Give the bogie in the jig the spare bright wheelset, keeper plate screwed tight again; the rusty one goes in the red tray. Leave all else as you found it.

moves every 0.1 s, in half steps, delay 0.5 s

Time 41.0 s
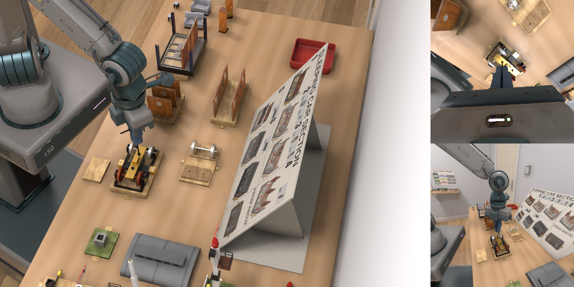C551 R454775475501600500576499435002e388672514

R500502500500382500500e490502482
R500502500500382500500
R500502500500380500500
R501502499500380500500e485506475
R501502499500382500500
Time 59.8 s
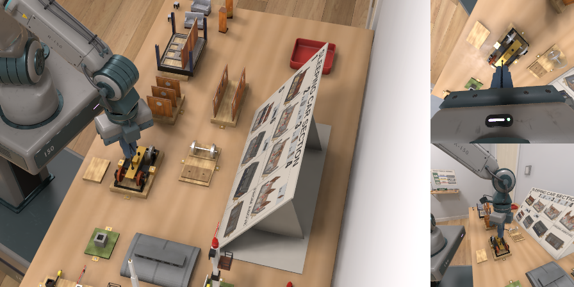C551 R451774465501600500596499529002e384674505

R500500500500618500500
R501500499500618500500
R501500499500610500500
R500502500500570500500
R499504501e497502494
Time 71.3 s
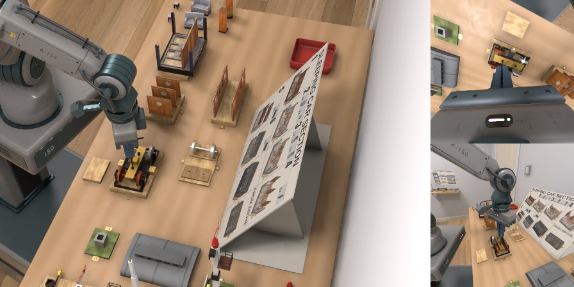C551 R451774465501600500505500600002e375678492

R501500501500618500500
R500500500500618500500e514496517
R499500499500618500500
R500500500500620500500
R501500501500620500500
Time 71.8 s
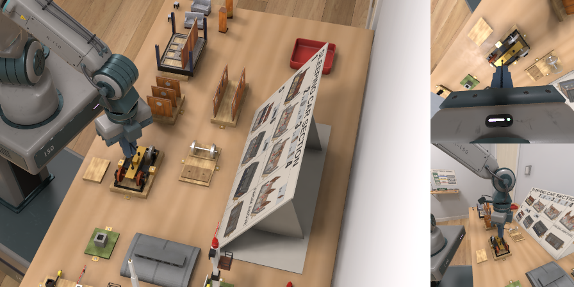C551 R451774465501600500592499539002e382674503

R500500500500618500500
R499498499500618500500e504500507
R500498500500618500500
R500500500501610499500
R501502501500570500500
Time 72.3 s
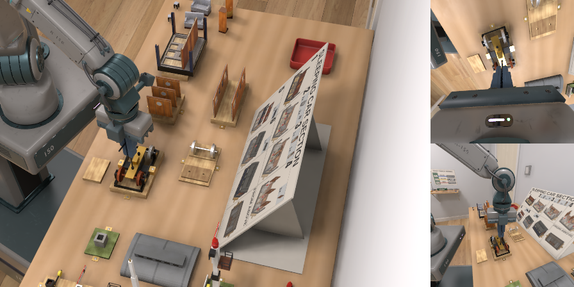C551 R451774465500600500575500434002e386673508

R500506500
R499508499500504500500
R500508500
R500506500
hold
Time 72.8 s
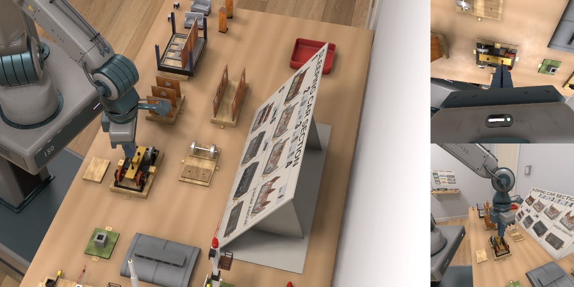C551 R451774465501600501489501401002e388673510

hold
R500502500500450500500
R499502501500400500500
R499502501500382500500e488502486
R500502500500380500500
R500502500500378500500
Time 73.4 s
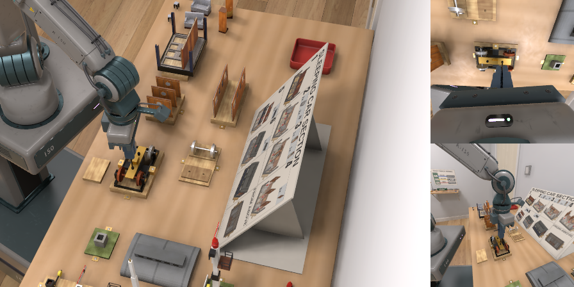C551 R451775465501600501487501401002e388673509

R500502500500378500500
R500502500500380500500e485506480
R500502500500380500500
R499502499500378500500
R500502500500378500500e480508469
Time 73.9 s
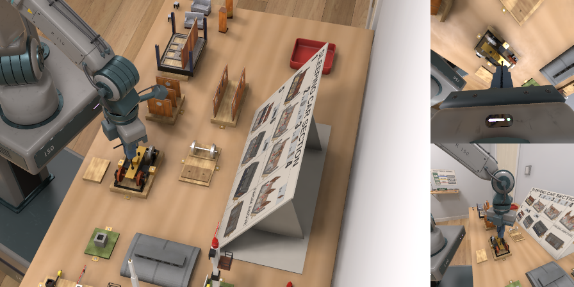C551 R451775465501600500578500438002e386673507

R501502499500380500500
R501502499500380500500e474514458
R501502499500378500500
R501502499500378500500e466522445
R501502499501380499500
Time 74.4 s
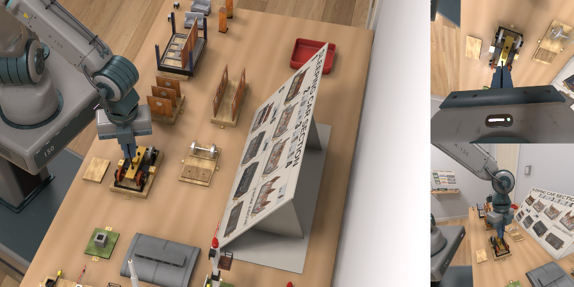C551 R451775465500600500590500544002e382675502

R501502499501380499500
R501502499501378499500e462542430
R503502500500378497500
R503500500501380499500
R503500500501380499500e472560428
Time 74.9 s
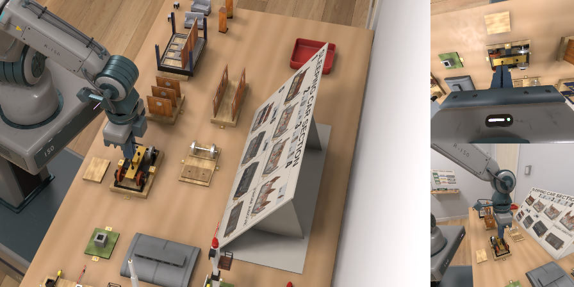C551 R451775465500600500511500599002e374680489

R503500500501380499500
R500500500501380499500
R501500501501380499500e485568438
R500500500501388499500
R500494500501430499500
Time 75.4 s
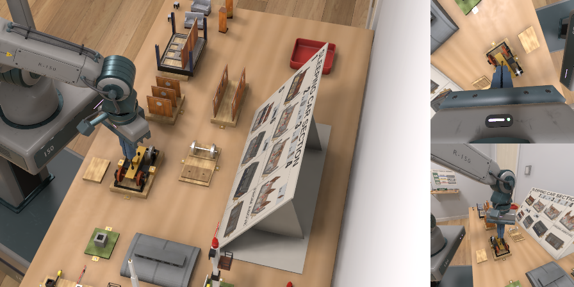C551 R451775465500600500415500553002e366692471

R500488500500484500500
R501488501500548500500
R500496500500596500500
R500500500500614500500e507442551
R500500500500618500500
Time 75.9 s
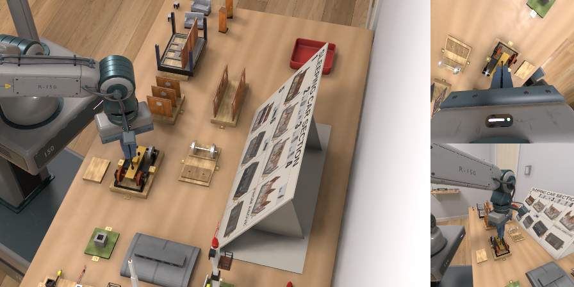C551 R451775465501600501414501449002e363707457

R500500500501618499500
R499500501501618499500
R499500501500618500500e525450566
R500500500500618500500
R500500500500618500500
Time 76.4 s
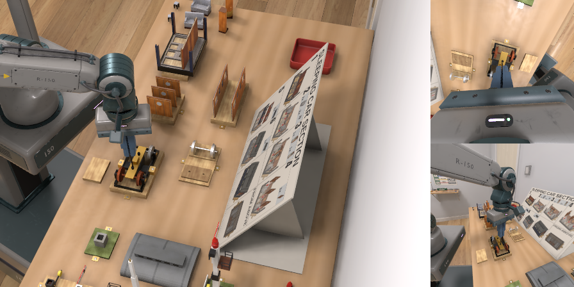C551 R451773465501600500401501515002e365695468

R500500500500620500500
R500500500500620500500e534472557
R500500500500618500500
R500500500501618499500
R501498501500618500500e526486539
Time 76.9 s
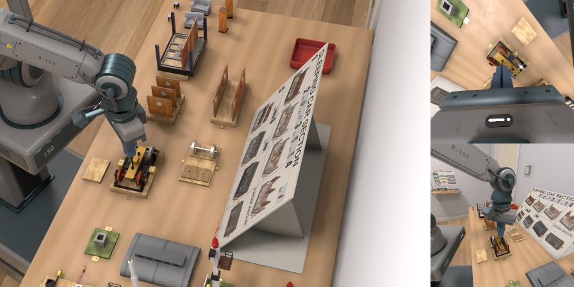C551 R451774465501600500482500598002e372681487

R500498500500618500500
R500500500500618500500
R501500501500618500500
R500500500500618500500e512496514
R500500500500618500500
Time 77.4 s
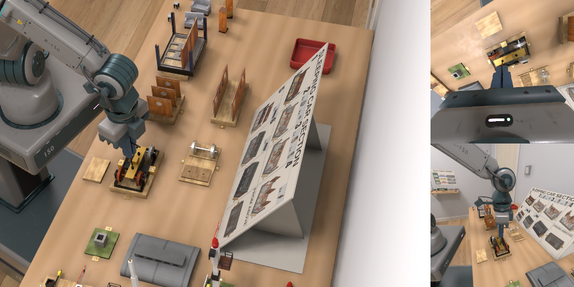C551 R451774465501600500581499558002e381675501

R500500500501618499500
R500500500500618500500
R500500500500620500500
R500500500500620500500
R500500500500610500500e501500504
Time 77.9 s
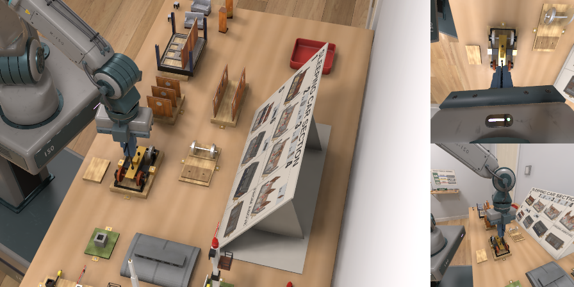C551 R451774465500600501588500453002e385673506

R500502500500568500500
R500504500500524500500
R500508500500504500500
R500508500
R499508499
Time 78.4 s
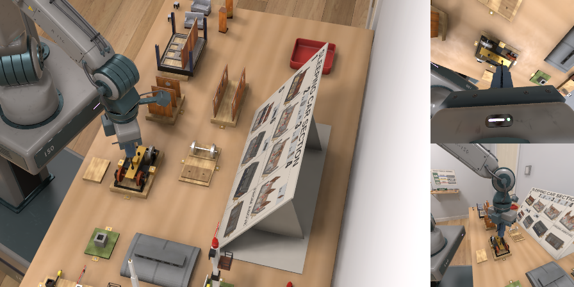C551 R451774465501600501507501400002e387673510

hold
hold
R499502499
R499498499
hold
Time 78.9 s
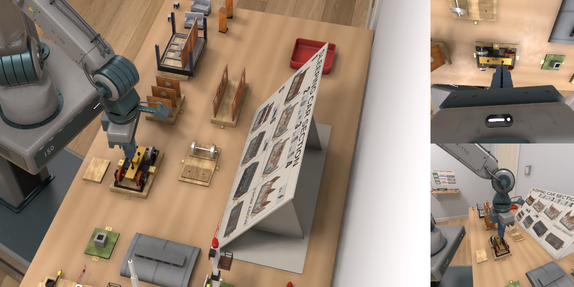C551 R451775465501600501487501401002e388673509

hold
R500504500
R500508500
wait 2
R500502500500454500500
R499502501500408500500
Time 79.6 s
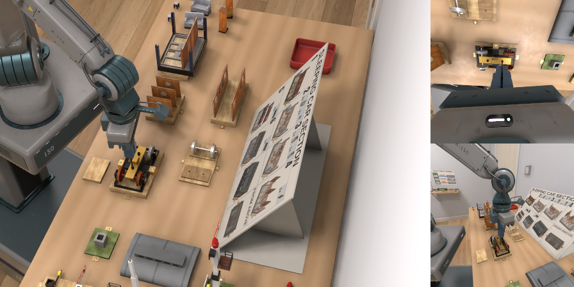C551 R451775465501600501487501401002e387673509

R499502501500392500500
R500502500499390501500e490502485
R500502500499390501500
R499502499501390501500
R499502499500390500500
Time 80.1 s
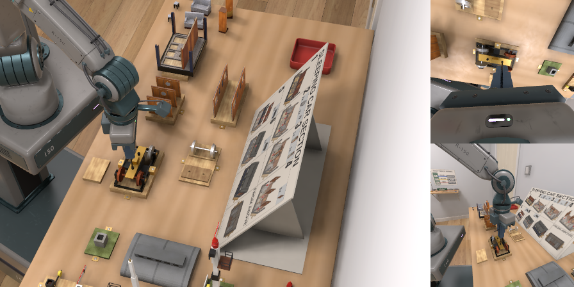C551 R451775465501600501520500402002e387673509

R499502499500390500500e485504480
R499502499500390500500
R499502499500390500500
R499502499500390500500e481510473
R500502497499388501500
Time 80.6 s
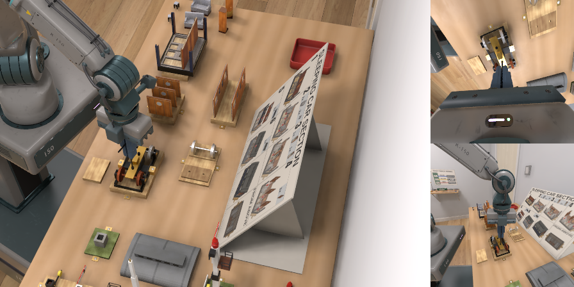C551 R451775465501600500594500466002e385673506

R500502497500388500500e475514459
R501502499500390500500
R501502499499390499500e468522450
R501500499499398499500
R501496499501436499500
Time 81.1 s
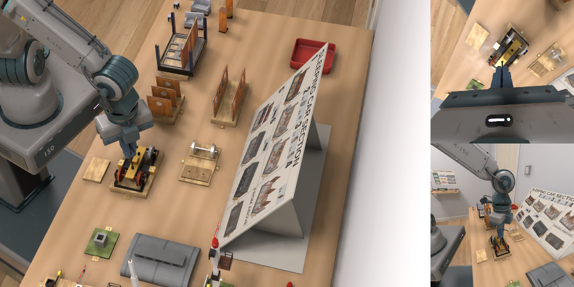C551 R451775465500600500570500571002e380675499

R501490499500484500500
R501490499499542499500
R500494500499586499500
R500500500500606500500e528478546
R501500501500608500500
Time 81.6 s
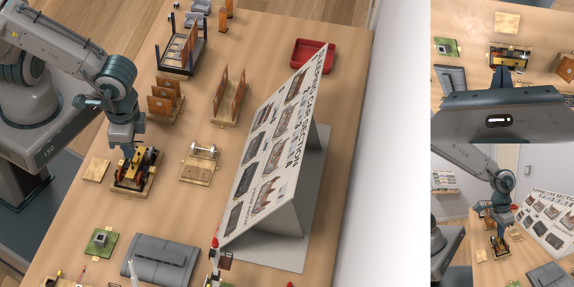C551 R451775465501600501499499600002e373680488

R500500500500608500500
R499500501500608500500
R500498500501608499500e516494524
R500500500501610499500
R500500500500610500500
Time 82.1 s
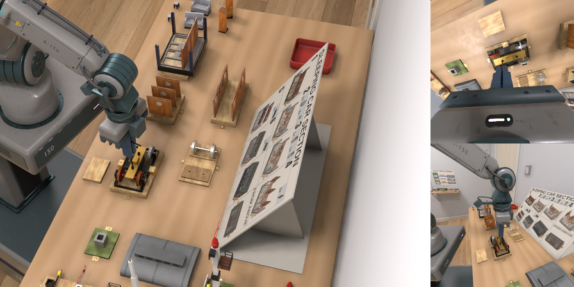C551 R451774465501600500566500575002e379676498

R501500501500608500500
R500500500500608500500
R500500500500608500500e507498507
R500500500500608500500
R500500500500610500500
